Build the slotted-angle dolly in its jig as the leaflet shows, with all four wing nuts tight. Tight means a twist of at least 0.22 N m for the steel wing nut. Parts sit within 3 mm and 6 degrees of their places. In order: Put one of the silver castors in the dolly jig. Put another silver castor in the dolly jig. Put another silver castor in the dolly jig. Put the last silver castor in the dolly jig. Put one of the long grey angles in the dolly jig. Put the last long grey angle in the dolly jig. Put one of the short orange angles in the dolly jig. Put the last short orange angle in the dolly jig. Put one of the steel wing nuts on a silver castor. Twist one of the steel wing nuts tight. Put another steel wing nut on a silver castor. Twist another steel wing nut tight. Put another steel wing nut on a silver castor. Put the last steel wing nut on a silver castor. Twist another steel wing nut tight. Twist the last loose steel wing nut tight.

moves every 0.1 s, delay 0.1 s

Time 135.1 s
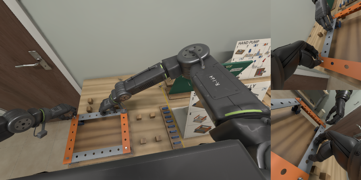C554 R461635308500600500401500485041t512513604i520567605m506565605r492534555l482532550e549556321 L415629301504600506441507420009t513471604i520450605m506450605r492465547l482465543e369552221 E491554

Rm499502501
hold
Ri500498500m499503501
hold
Ri500498501
Ri500497501 L501501500500500501500
L501503499501500502500
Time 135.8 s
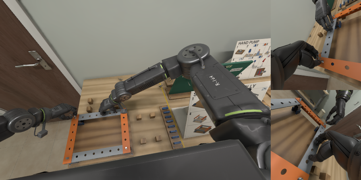C554 R461635308500600500401500485041t512513604i520567605m505566605r492534555l482532550e549556321 L415629301504600506441507420009t513471604i520450605m506450605r492465547l482465543e369552222 E491554

Rm501502501 L501504499501500503500
Rt503503500 L501504499
Ri500497500 L501504499
L501505499
Rt502504501 L500506500
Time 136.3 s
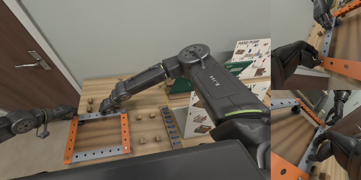C554 R461635308499600500401499485041t513512604i520566606m505566605r492534555l482532550e550556321 L415630301502600507441506420009t513471604i520450605m506450605r492465547l482465543e369552222 E491554

L500506500
Ri499497499 L501504500
Rt502504500 L501502500
hold
Ri500501500m500501501
